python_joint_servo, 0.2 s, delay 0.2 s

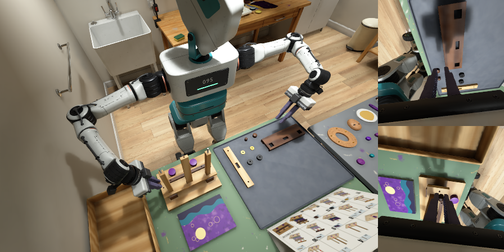R joints 101 77 -101 103 109 -83 -70, 411 -349 135, -2 31 -95, -100 -7 0, 15. L joints 114 101 -112 122 109 -82 -65, 310 347 131, 3 -42 -91, 100 7 0, 20. Torso joints 328. Base. Camera 714 -244 906, -57 14 -81, 34 94 -8
right.servo_j([1.757, 1.348, -1.761, 1.790, 1.910, -1.444, -1.221])
right.gripper.move(0.015)
left.servo_j([1.985, 1.760, -1.961, 2.127, 1.909, -1.435, -1.136])
left.gripper.move(0.020)
torso.move(0.328)
base.move(0.000, 0.000, 0.000)

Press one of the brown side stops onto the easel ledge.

right.servo_j([1.730, 1.318, -1.800, 1.780, 1.890, -1.377, -1.225])
right.gripper.move(0.008)
left.servo_j([1.985, 1.759, -1.960, 2.126, 1.910, -1.436, -1.136])
